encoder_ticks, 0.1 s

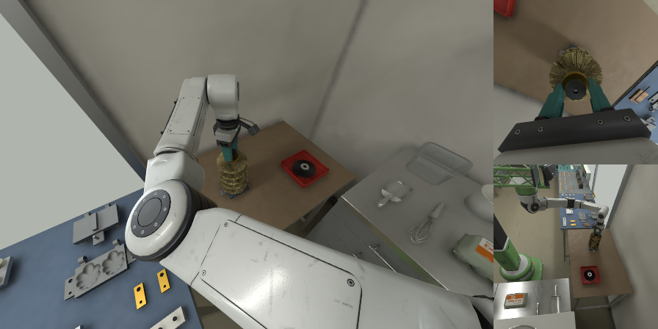R joints -39 72 77 74 -69 -97 -75, 891 -9 223, 0 0 -100, -68 74 0, 46. Torso joints 582. Base. Head -31 50. Camera 508 155 648, 55 -33 -77, -52 -86 0
1609,2864,2929,2895,1265,949,1192,46,582,0,0,2048,1695,2616

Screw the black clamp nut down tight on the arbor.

1612,2848,2905,2896,1287,931,897,46,581,0,0,2048,1695,2616
